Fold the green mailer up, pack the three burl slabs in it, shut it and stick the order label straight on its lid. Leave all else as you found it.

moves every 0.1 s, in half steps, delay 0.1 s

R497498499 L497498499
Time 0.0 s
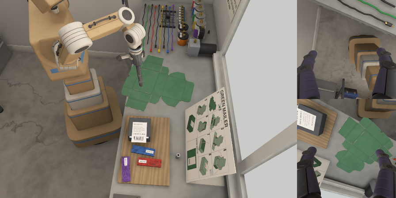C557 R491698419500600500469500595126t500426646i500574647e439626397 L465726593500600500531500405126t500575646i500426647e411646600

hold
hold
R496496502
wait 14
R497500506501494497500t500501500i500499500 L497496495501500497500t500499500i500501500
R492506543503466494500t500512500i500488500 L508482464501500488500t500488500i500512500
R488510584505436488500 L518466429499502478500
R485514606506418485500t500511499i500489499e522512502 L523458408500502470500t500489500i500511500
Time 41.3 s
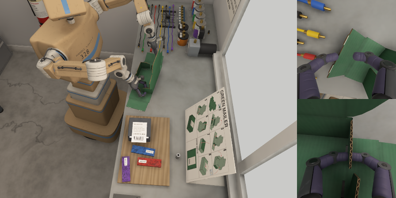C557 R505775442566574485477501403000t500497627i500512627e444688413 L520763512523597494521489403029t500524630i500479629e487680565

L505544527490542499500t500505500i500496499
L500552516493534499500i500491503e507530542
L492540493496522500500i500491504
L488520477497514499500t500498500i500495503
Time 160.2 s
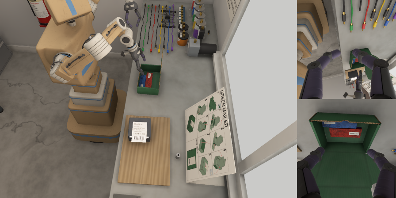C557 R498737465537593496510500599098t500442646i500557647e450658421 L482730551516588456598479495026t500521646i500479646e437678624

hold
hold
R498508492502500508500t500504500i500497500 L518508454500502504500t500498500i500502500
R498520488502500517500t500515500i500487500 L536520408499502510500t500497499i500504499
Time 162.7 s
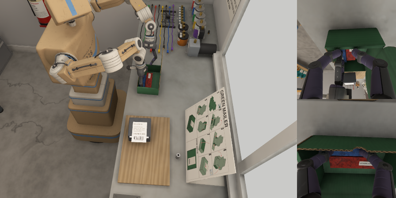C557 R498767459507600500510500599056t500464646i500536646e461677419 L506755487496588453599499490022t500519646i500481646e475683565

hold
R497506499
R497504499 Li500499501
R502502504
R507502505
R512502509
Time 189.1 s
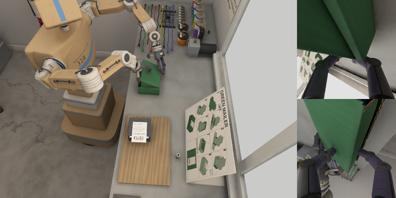C557 R499751465534583544406534507045t500469646i500531646e442681393 L532763474528573438542549576000t500508645i500494646e477694559

R476518502504500537500t500506499i500493499 Lt500498499
R474516503504500537500t500506499 Li500503498
R476518502501500531500t500507499i500495500
R482516501501500522500t500498501i500506502
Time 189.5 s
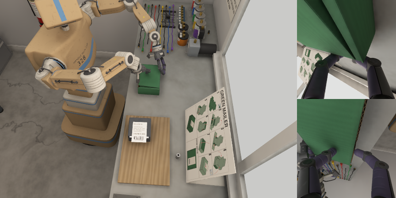C557 R496754466517587546401515508036t500471645i500524645e443683395 L532763474528573438542549576000t500508645i500494646e477693560

Rt500496501 Li500503499
Rt500495501i500507501
Rt500495501
hold
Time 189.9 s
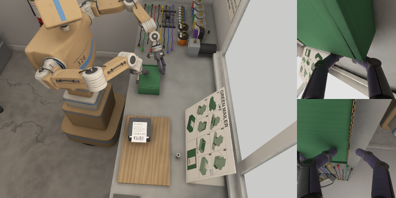C557 R494756466509588547400506508041t500471645i500529647e444684397 L532763474528573438542549576000t500508645i500494646e477693560

R495484496t500503501i500495500 L506486506
R490454485500498500500i500495500 L516466517
R482436462505488493500t500505500i500495500 L517440532
R473444428511472478500t500506500i500495500e455476413 L500418543
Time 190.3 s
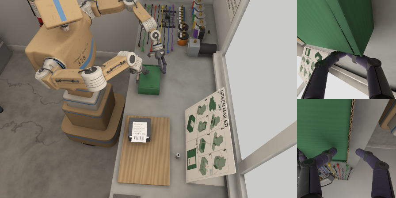C557 R493753465509588547400506507037t500472646i500527647e443682396 L534760476528573438542549576000t500508645i500494646e477692560

R467462404517460468500t500506500i500495500e439496383 L480412552504508495500
R465474394520452462500t500502500i500498500e429512381 L462416559511524487500
R466482391522450461500t500505498i500493498 L449438562518540479500
R469482392522450461500t500503499i500497499 L443458558522552472500
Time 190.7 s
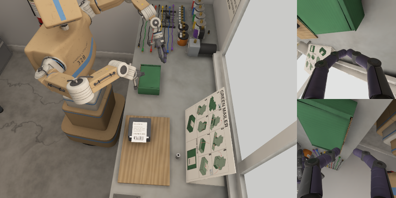C557 R487744448513581558405526484026t500479646i500522646e431680375 L531744486527574438549545575000t500508645i500494646e472681570

R469482392522450461500t500506498i500493498 L438476554525558471500
R471482395520450462500t500498501i500502501 L438486549525560471500
R470482394520450462500 L435488549526562468500
R471482395520450462500t500497501 L437490548526562468500e474478528
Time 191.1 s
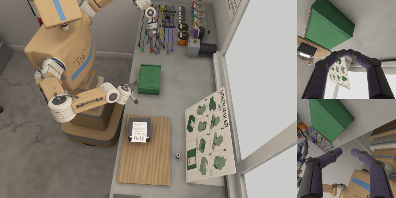C557 R480740423510565575430558458019t500482645i500518645e413686357 L518738498519579442585517550000t500508645i500494646e464671581

R470482394521450459500 L437488548526562468500e473478526
R472482397521450459500 L437488548527562470500t500497499e475482525
R473480399520450462500 L437490548527560470500e475484525
R474480398519450460500 L439490547527560470500e469480523
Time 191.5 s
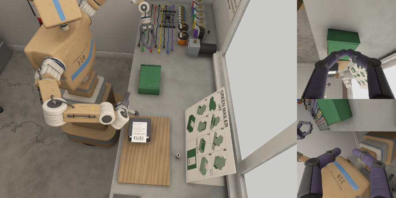C557 R474736401499551586467581451024t500480646i500520646e413684357 L505736508514585450599489509000t500507645i500494646e458667588

R479484418515460469500 L452490537521548475500e472480515
R485492460506478485500 L474494519509526488500
Lt500498499
hold
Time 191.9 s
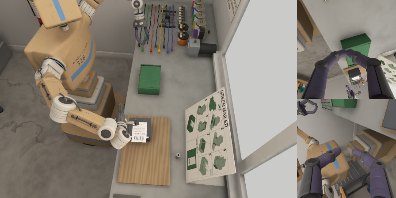C557 R470734387488545589493589454024t500480646i500520646e417686360 L497735514514588455595475481000t500507645i500494646e453665591

hold
hold
hold
R498496505 L499498503
hold
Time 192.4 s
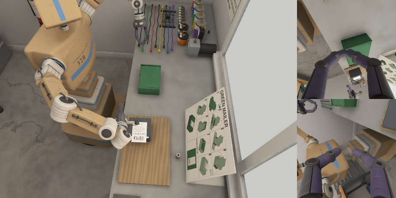C557 R470734388487545588493588454024t500480646i500520646e418686360 L497735514514588455595476481000t500507645i500494646e454665591

R498494505
R497496504
hold
B500499500
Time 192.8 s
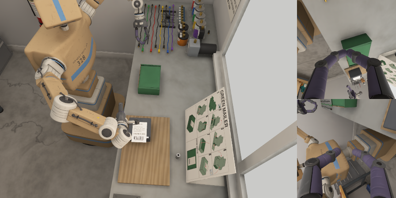C557 R470734388487545588493588454024t500480646i500520646e418686360 L497735514513588455595476481000t500507645i500494646e454665591

B502494502
B506483505
B511470508
B516459511
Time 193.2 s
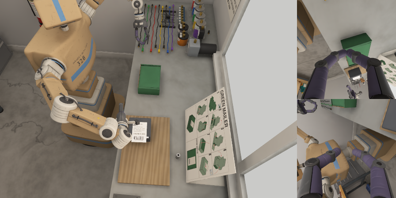C557 R471733387487546588493588453024t500480646i500520646e419686357 L497735513514588455595476482000t500507645i500494646e453665588

B520450513
B522443515
B523438517
B523439517
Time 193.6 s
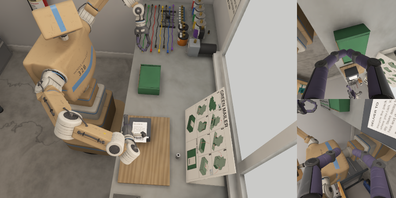C557 R480734366483545587495588453024t500480646i500520646e430686332 L501735493516588456596476485000t500507645i500494646e454665564

B523441516
B521446514
B518452513
B514463510
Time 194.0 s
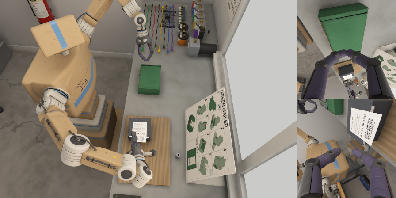C557 R489734347479545587497588453024t500480646i500520646e439686314 L505735475517589457596476489000t500507645i500494646e454665548

B510474507
B505487504
L497498504500500500500
hold
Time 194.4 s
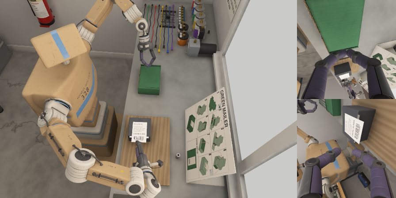C557 R494734337477545586498588453024t500480646i500520646e445685303 L507735465518589457597476491000t500507645i500494646e455665538

hold
hold
hold
hold
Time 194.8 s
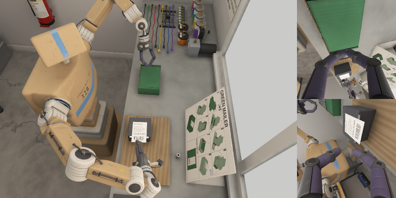C557 R494734337478545586498588453024t500480646i500520646e445686303 L507735466518589457597476491000t500507645i500494646e455665537

hold
R498522513
R500548521
R500562525500498500500
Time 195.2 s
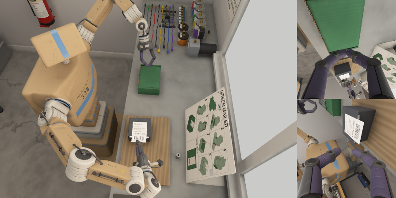C557 R494735338477545586498588453024t500480646i500520646e445686303 L507735466518589457597476491000t500507645i500494646e455665537

R500558525
R498534517
R498510508
hold
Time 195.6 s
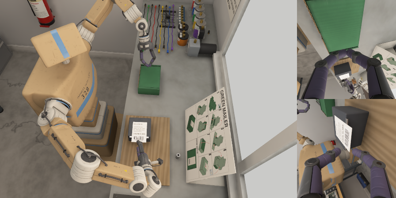C557 R494747342476545586498588453024t500480646i500520646e447692304 L507735466518589457597476491000t500507645i500494646e455665537

hold
hold
hold
R497496499
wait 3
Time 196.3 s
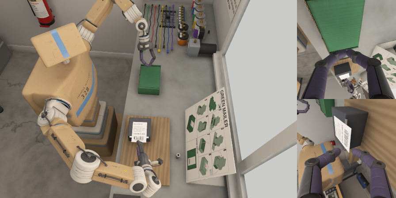C557 R494747342477545586498588453024t500480646i500520646e447692304 L507735466518589457597476491000t500507645i500494646e455665537

R500506516
R500516530
R498518535
R499512532
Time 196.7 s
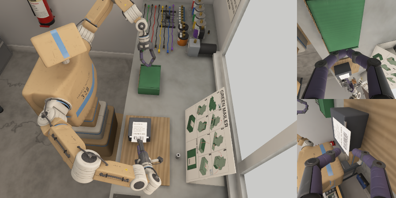C557 R495749346476545586498588453024t500480646i500520646e448693304 L507735466518589457597476491000t500507645i500494646e455665537

R498510530
R499508528
R498502517
hold
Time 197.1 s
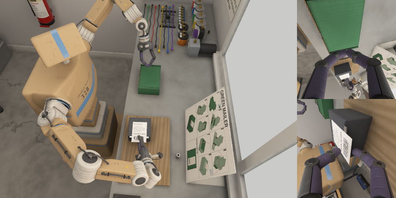C557 R495752351476545586498588453024t500480646i500520646e448694304 L507735466518589457597476491000t500507645i500494646e455665537

hold
Rt500504500i500496500
hold
R496498502t500504500i500496500
Rt500504500i500496500
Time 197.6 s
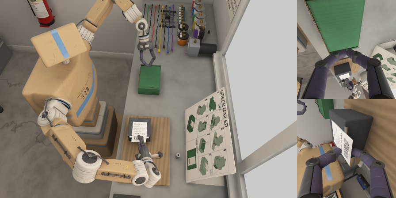C557 R495752352477545586498588453019t500483646i500518646e448694304 L507735466518589457597476491000t500507645i500494646e455665537

Rt500504500i500496500
Rt500504500i500496500
Rt500504500i500496500
Rt500504500i500496500
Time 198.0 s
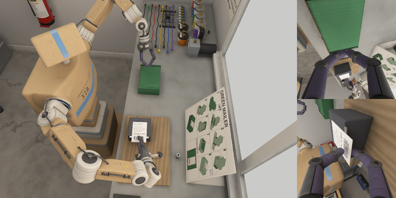C557 R495752352477545586498588453010t500487646i500514646e448694304 L507735466518589457597476491000t500507645i500494646e455665537

Rt500504500i500496500
Rt500504500i500495500
Rt500504500i500495500
Rt500501500i500495500
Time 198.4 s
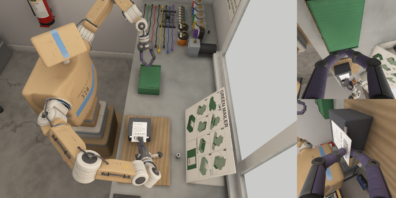C557 R495752352477545586498588453001t500492646i500509647e448694304 L507735466518589457597476491000t500507645i500494646e455665537

Rt500502499i500497498
Rt500505497i500492496
Rt500509496i500488494
hold
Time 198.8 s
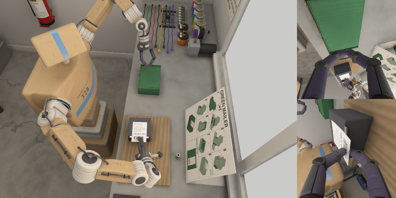C557 R495752352477545586498588453000t500492646i500508646e448694304 L507735466518589457597476491000t500507645i500494646e455665537

hold
hold
hold
R498480501
